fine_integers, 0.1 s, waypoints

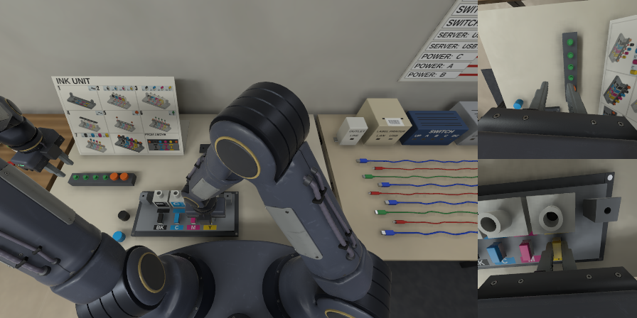R 266 95 839, 0 0 -100, 0 -100 0, 13. L 377 526 974, 0 0 -100, 99 -17 0, 32. Base. Head 0 57. Camera 40 1 1545, 54 0 -84, 0 -100 0
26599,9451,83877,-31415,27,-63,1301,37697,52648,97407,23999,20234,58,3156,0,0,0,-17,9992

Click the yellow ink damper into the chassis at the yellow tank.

26599,9451,83477,-31398,44,-59,1,37775,52714,97352,24000,20235,43,3156,83,-69,-9,-20,9878
